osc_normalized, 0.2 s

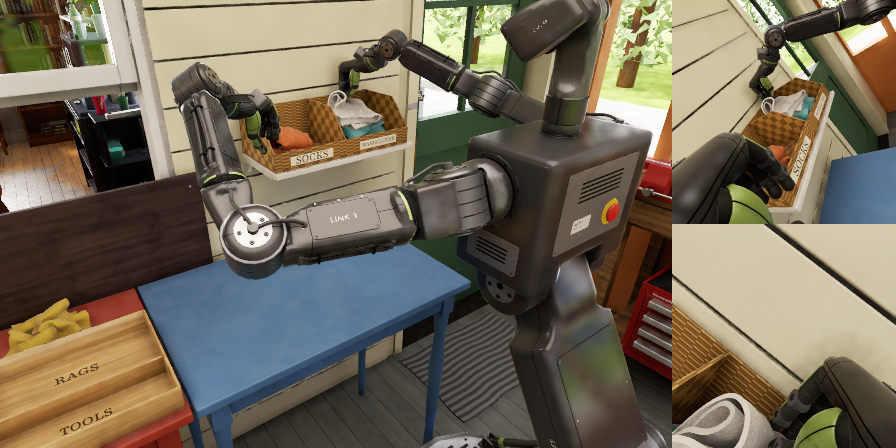R 753 -41 1239, 30 13 -95, 93 18 32, 0, tips 11 34 124, 21 48 125, 1 50 127, -12 47 122, -28 49 109. L 447 352 1248, 21 -32 -92, -49 78 -38, 28, tips 15 -25 124, 21 -68 125, 4 -69 125, -12 -69 122, -28 -71 109. Base. Camera -411 733 1536, 75 -48 -46, -54 -84 -2

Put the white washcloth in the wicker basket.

[0.020, -0.004, -0.039, 0.017, 0.051, 0.011, 1.00, 0.000, 0.000, 0.000, 0.000, 0.000, 0.000, 0.000, 0.000, 0.000, 0.000, 0.000, 0.000, 0.000, 0.000, 0.000, 0.000, 0.000, 0.000, 0.000, 0.000, 0.000, 0.41, 0.000, 0.000, 0.000, 0.000, 0.000, 0.000, 0.000, 0.000, 0.000, 0.000, 0.000, 0.000, 0.000, 0.000, 0.000, 0.000, 0.000, 0.000]
